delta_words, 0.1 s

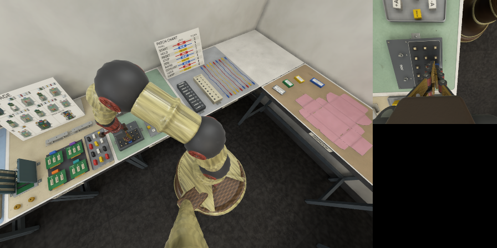R -379 816 302, 1 100 0, 51 0 -86, 0. Camera 881, 1 89 45, 100 -1 0

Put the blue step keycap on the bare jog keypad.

R right 29 up 12 away 28 ccw 1 open 26
